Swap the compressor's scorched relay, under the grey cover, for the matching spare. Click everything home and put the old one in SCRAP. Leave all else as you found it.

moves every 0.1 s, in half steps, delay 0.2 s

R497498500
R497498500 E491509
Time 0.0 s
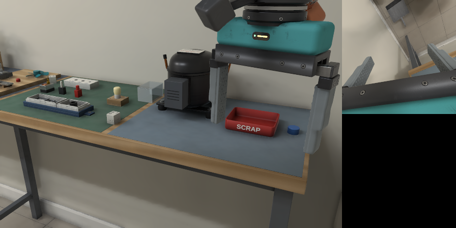C521 R527539337500600500426500567110

E470533
E439567
E407602
E382628
E371640
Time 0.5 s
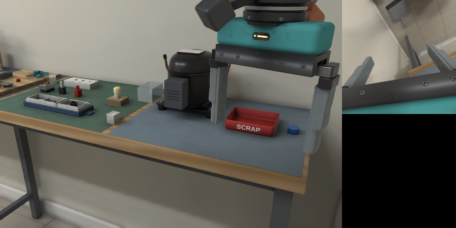C521 R527539337500600500426500567110

E374636
E393616
E424583
hold
hold
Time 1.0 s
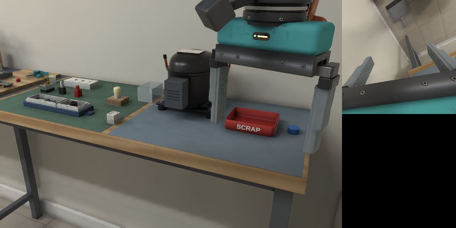C521 R527539337500600500426500567110

hold
hold
hold
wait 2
R488502532507498496500
R480506564513496494500
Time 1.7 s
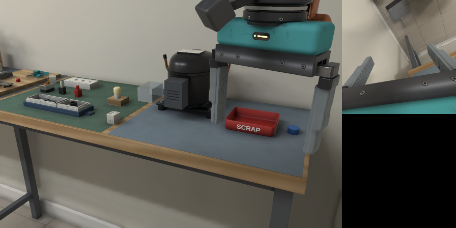C521 R527539337500600500426500567110

R469512606522492488500
R461516628525490486500
R459518642528488484500
R457520648530488483500
R457518651532488482500
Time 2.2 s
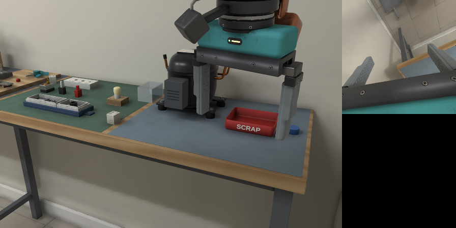C521 R523542353505599511423497564110

R459518652534490481500
R456516651534490482500
R456518650531490482500
R456516650531490481500
R457516650530490480474
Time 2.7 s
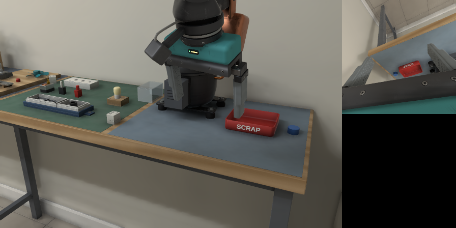C521 R515546383515594531418494557110

R457516650532490479500
R456516651531490478500
R455516649531490479500
R455514649531490477500
R456514646529490479500
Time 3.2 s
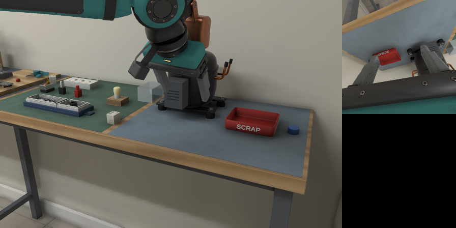C521 R507550413525583550413495550084

R459514643529490478500
R463512623525492483500
R471508598521494485500
R481504561
hold
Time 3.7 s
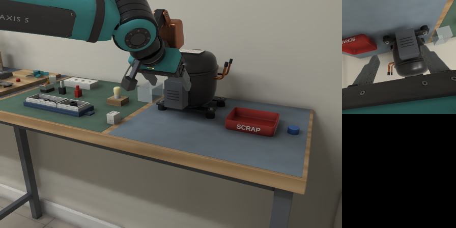C521 R499553440531568566410499544084

hold
hold
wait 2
R497496499
R497494499
hold
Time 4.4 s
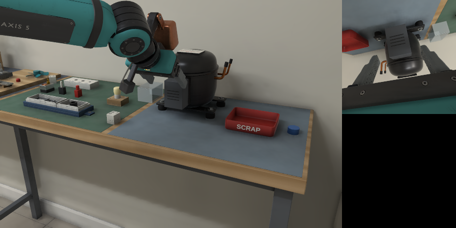C521 R498554446533564569410500543084

hold
hold
hold
R506516517500500500494
R515534533
R522548547
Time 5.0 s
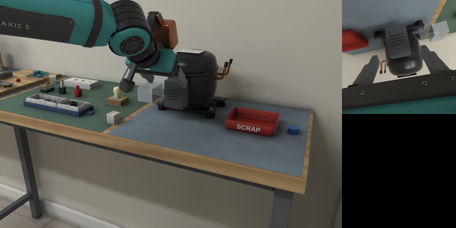C521 R498554446533564569410500543084

R523550549
R519540544
R516534539
R514528535
R513524532
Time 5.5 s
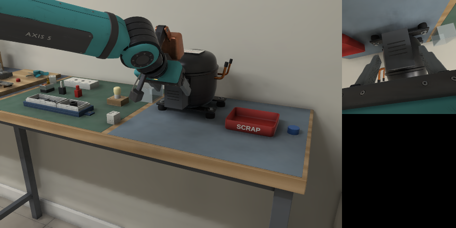C521 R502562455533565569410500543078

R510516522
hold
hold
hold
R497498499502500499460
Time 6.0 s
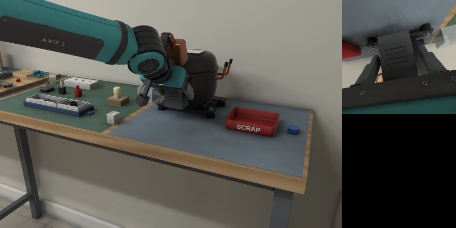C521 R504567460533565569410500543078

R498498501502500499460
R497498499500500500460
R497498499500498500460
R497498499500498500490
R495498494500500500490
R492498488500500500490
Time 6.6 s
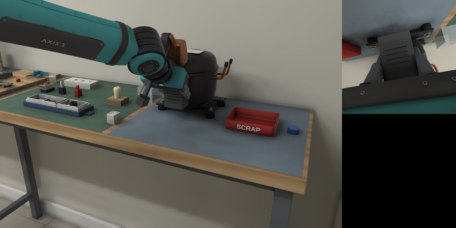C521 R504567460533564569410500543054

R487498482
R484498475
R478496464
R481498460
R479498455
R479498455
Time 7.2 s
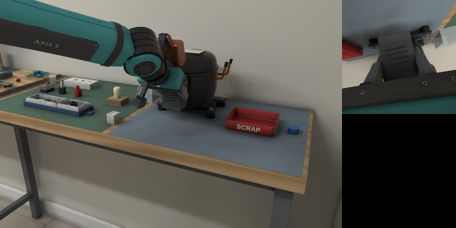C521 R502567456533564569410500543054

R482498466
hold
hold
hold
R499496498
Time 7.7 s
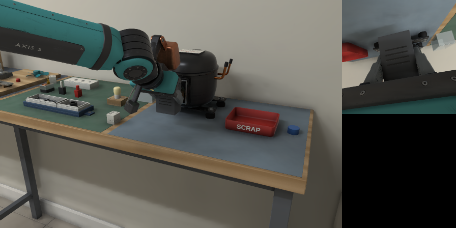C521 R499567449533564570410500543054

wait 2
R522498485
R547500473
R579502456
R594506447
R598512445
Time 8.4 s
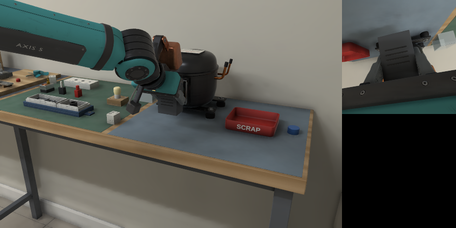C521 R502567447533564569410500543054

R589520449
R561538465
R535550479499500498500
R511550490
R501542497
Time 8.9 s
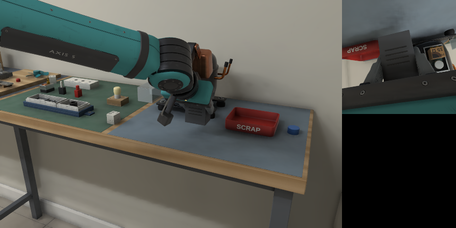C521 R520571437532564570409499542054

R497526499
R497512499500500500521
hold
R497498499
hold
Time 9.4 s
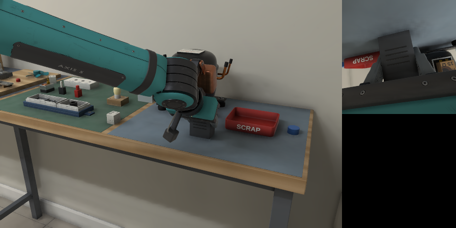C521 R521578437533564569409500542058

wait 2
R489476481
R480450463
R473414451504500498500
R467396458505500497500
R453408498509500496500
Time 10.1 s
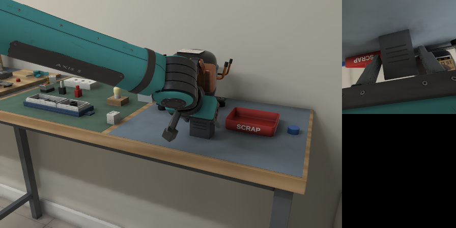C521 R520576435533564569409500542075

R435436539511500495500
R419472576513500494500
R412492590513500494500
R422502583511500495500
R434504566
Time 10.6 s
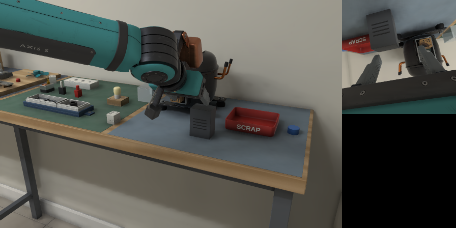C521 R509561437535558573410500543075

R458502542505500497500
hold
hold
hold
hold
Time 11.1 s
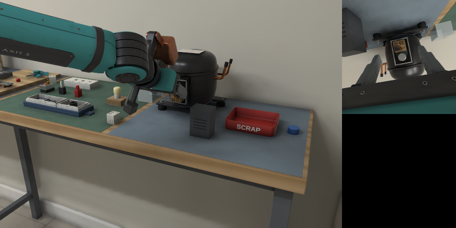C521 R499562448536555576410500543075

R505506511500498500475
R512516525
R517524536
R518524538
R513520533
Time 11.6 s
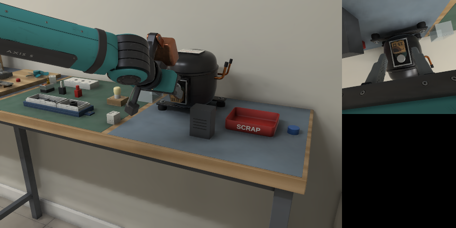C521 R500563450535554576409500542050

R512516530
R511516528
R509512524
R506508517
hold
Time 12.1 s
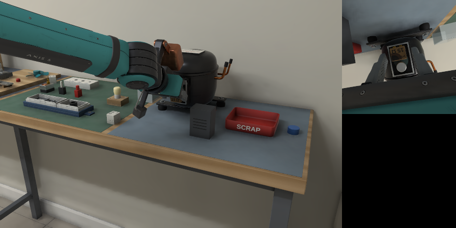C521 R503568457535554576409500542050

hold
hold
R499498498500500500460
R499498498500500500460
R499498498500500500460
R496498500500500500471
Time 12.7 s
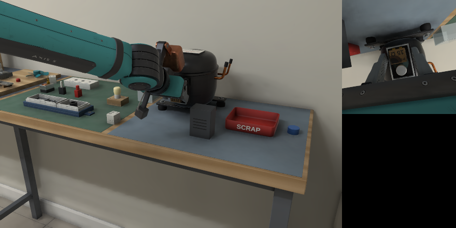C521 R504569459535554576409500542046

hold
R495498494
R491498486
R488498479
R482498471
R475498456
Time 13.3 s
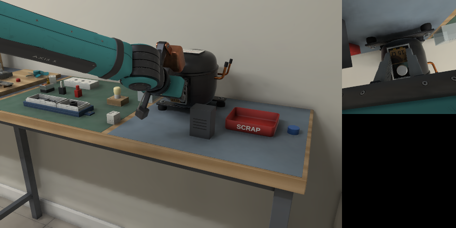C521 R504569459535554576409500542029

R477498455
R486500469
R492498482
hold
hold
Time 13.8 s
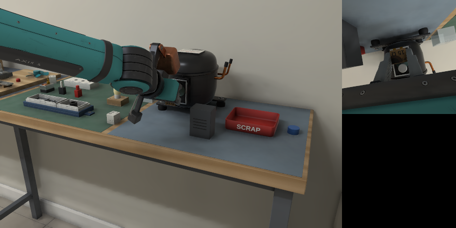C521 R500568452535554576409500542029

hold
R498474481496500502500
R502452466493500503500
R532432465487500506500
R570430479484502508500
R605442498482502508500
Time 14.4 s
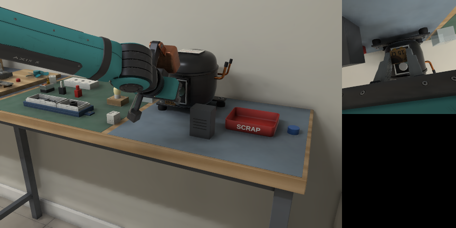C521 R500566450535556575409500542029

R626460510484502508500
R632480513484500508500
R635502514485500505500
R635522514485500505500
R633534515485502505500
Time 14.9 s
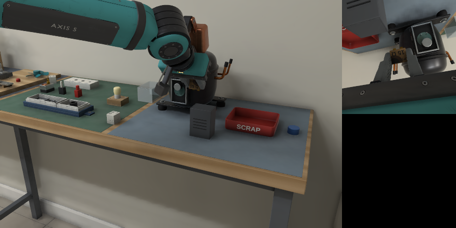C521 R522556449531567567409500542029

R631540516486502507500
R627540516486502507500
R610536512487500506500
R587528510490500502500
R552516506494500501500
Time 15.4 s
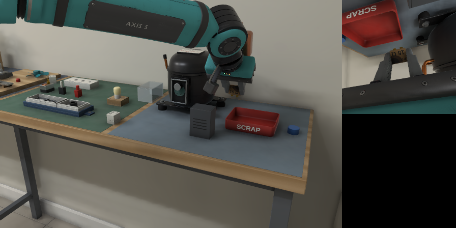C521 R546562451529574560410500543029

hold
hold
hold
hold
R499522498
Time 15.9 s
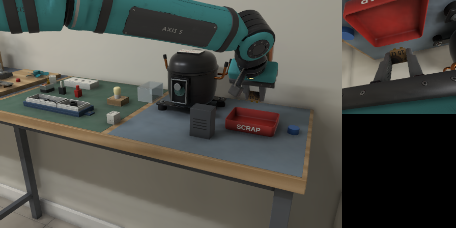C521 R557566453527577557410500543029

R500546496
R500568496
R500570496
R498560496
R497544499
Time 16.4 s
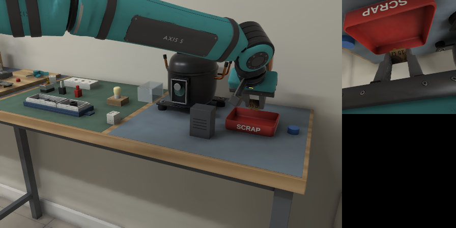C521 R558574452527577557410500543029

R497526499
R497510499500500500526
R497502499
hold
hold
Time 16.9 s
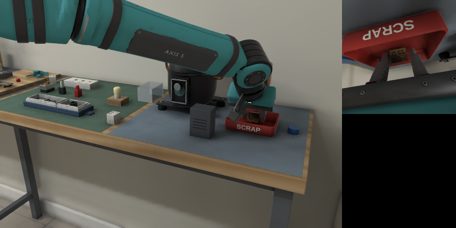C521 R558581452527577557410500543050

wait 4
R496496502
hold
hold
R496462495
R494428492499502503500
R490388489500508513500
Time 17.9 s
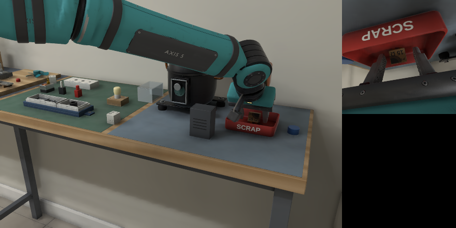C521 R558581452527578557410500543055

R485372487501514526500
R467374487500524542500
R443388485501532554500
R405418482497538561500
R375448481497540563500
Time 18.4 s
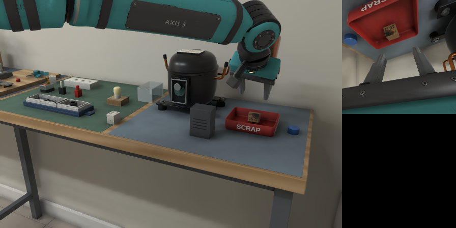C521 R555561450520581555415487550055

R354468479494540563500
R346478478492540562500
R343482480489540561500
R341486485485540561500
R343490493484542560500
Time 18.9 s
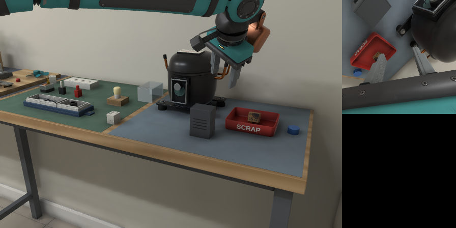C521 R527551446496587550448456573055

R343496500481542561500
R343502509478542560500
R343506517477540560500
R345514527474540558500
R348520535472540555500
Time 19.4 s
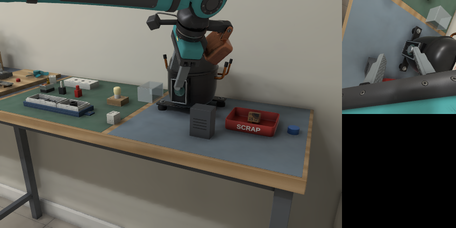C521 R497550446474587543491454588055

R350524541470538556500
R357530540467538555500
R378546535465536555500
R403564526465536550500
R438570516470528543500
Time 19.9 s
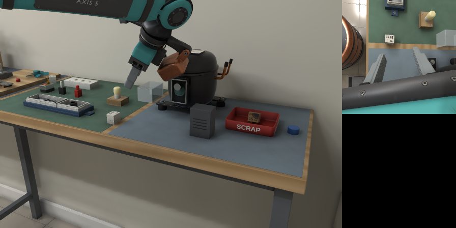C521 R471555452455582536526474593055

R464564507476522533500
R484542503
hold
hold
hold
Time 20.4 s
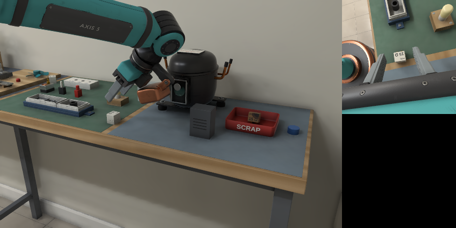C521 R460567455441575531545500589055

hold
hold
R499498498
R501500497
hold
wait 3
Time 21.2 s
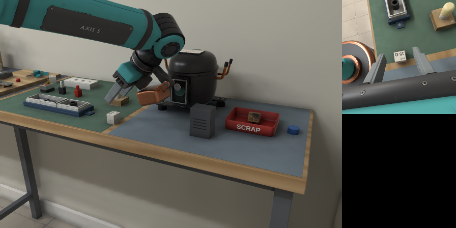C521 R461567455441575531545500589055

R491516500500502500500
R483534502
R480546501500504500500
R482546500
R487544500
R491540500
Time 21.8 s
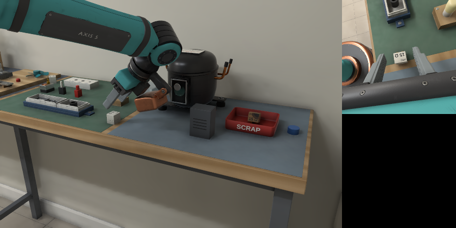C521 R459572455441574531547500589055

R494538501
R496534500
R497524499
hold
hold
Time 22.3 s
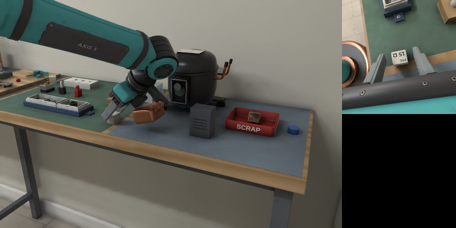C521 R457580456441574532547500588055

hold
R497498499500500500460
R497498499500500500460
R497498499500500500460
R499498498500500500471
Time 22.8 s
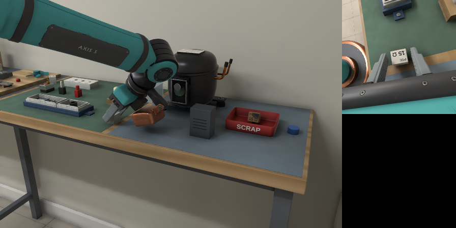C521 R457582456441574532547500588029

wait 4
R500468500503498496500
R504438498507494492500
R509412495519486476500
R515406490531478464500
R523414488539470452500
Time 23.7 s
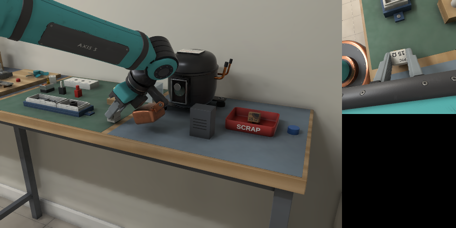C521 R457579456442575532546498589029

R531428486539466445500
R540444482539462441500
R548460478537462439500
R557474471534462438500
R564486469531462438500
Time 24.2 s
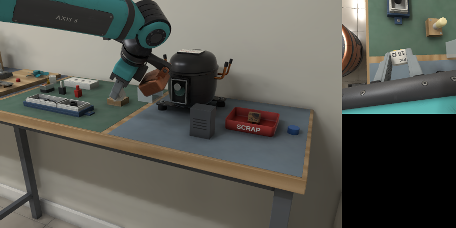C521 R462563454459582540523466591029

R570492467528462436500
R573498466526462435500
R573502465523460434500
R571506464521462433500
R570516467517462432500
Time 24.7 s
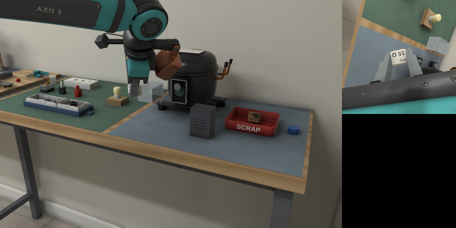C521 R475560448482585550479447582029

R567522471515462431500
R563524481513462430500
R558528496510464428500
R551528517507466428500
R545526535505468428500
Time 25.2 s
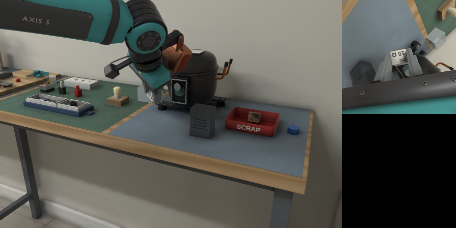C521 R489563442506580560436457564029

R537522547503472436500
R532516553502476444500
R527512551502484462500
R522504547501490477500
R514500533
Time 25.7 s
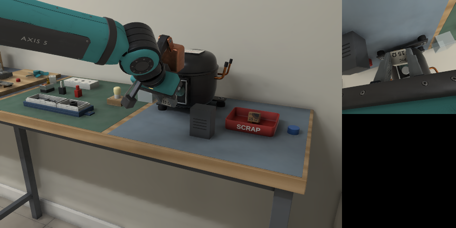C521 R499568448528570566412491546029

hold
hold
hold
hold
R501498502
